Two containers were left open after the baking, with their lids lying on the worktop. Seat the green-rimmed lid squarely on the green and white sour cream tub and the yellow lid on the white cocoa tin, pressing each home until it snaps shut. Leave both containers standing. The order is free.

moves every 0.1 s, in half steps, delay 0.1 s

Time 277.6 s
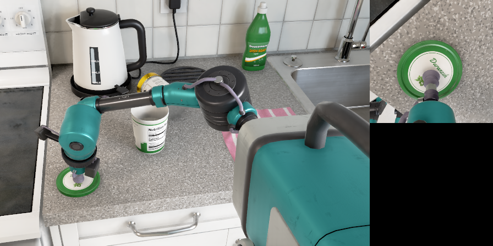C537 R445667425483595526524478595000e519602412

Re498510500
R500510502
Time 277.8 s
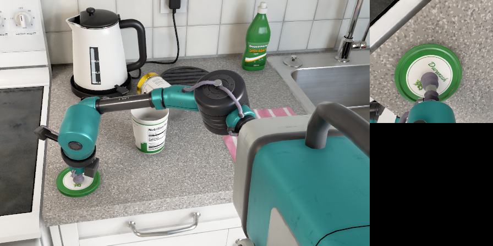C537 R444667425484595526524479595000e519603412

hold
hold
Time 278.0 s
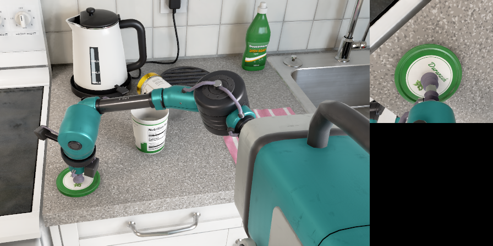C537 R444667425484595525524479595000e519603412

R504494499
R509476498
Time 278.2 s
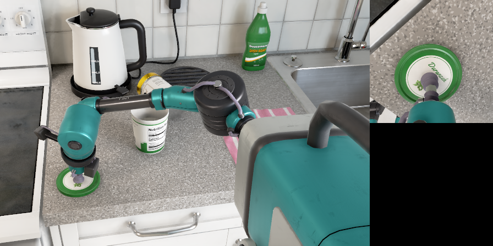C537 R445667425484595526523479595000e519603412

R519442505
R534420513503500503500
